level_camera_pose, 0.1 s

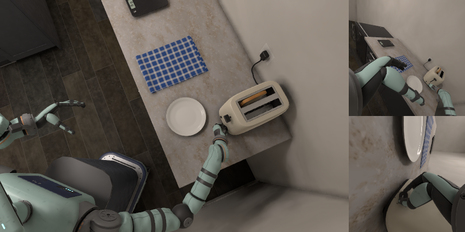R 241 1073 172, 66 71 26, -46 10 88, 9, tips 12 24 104, 13 54 105, 6 38 53. L -311 690 145, 91 35 -21, -11 -27 -96, 81, tips 13 10 103, 18 -89 104, 3 -89 105. Camera 1114, 0 98 21, 100 0 0
R560768293566571526454510588009t500500500i500500500m500500500 L422672286591535479489473404081t500500500i500500500m500500500

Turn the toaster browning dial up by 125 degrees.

R560769293561571536454494589000t503517494i503481493m500500501
